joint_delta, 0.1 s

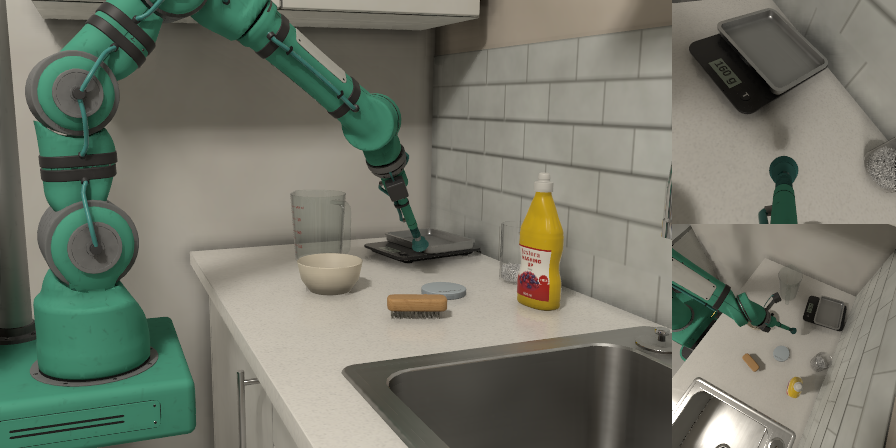R joints -9 -2 32 96 36 29 75, 660 189 66, 49 38 -79, 85 -39 34, 40. Torso joints 514. Camera 80 -1001 345, 32 93 -18, 95 -32 0

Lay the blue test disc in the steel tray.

R520536431509327561642500
